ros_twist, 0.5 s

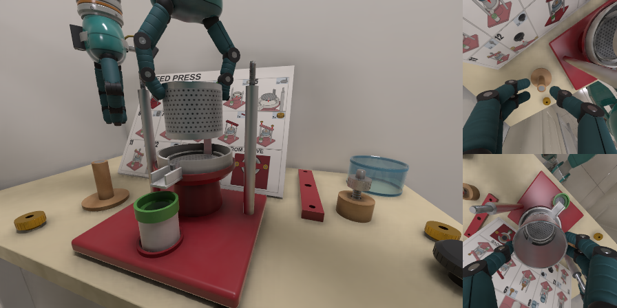R 356 246 197, -1 -1 -100, -87 50 0, 75, tips 0 -47 145, 12 45 147, -12 45 147. L 323 412 158, -2 1 -100, -36 -93 0, 30, tips 0 24 145, 12 -23 146, -12 -23 146. Base. Head 34 15. Camera 170 53 174, 80 55 -26, 56 -83 0

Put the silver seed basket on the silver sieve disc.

right_twist: {linear: {x: 0.001, y: 0.002, z: -0.004}, angular: {x: 0.00, y: 0.00, z: 0.00}}
right_gripper: {position: 0.059}
right_thumb: {thumb_x: 0.000, thumb_y: 0.000, thumb_z: 0.000}
right_index: {index_x: 0.000, index_y: 0.000, index_z: 0.000}
right_middle: {middle_x: 0.000, middle_y: 0.000, middle_z: 0.000}
left_twist: {linear: {x: -0.064, y: 0.006, z: -0.057}, angular: {x: 0.00, y: 0.00, z: 0.00}}
left_gripper: {position: 0.030}
left_thumb: {thumb_x: 0.000, thumb_y: 0.000, thumb_z: 0.000}
left_index: {index_x: 0.000, index_y: 0.000, index_z: 0.000}
left_middle: {middle_x: 0.000, middle_y: 0.000, middle_z: 0.000}
cmd_vel: {linear: {x: 0.000, y: 0.000}, angular: {z: 0.000}}
head: {pan: 0.00, tilt: 0.00}
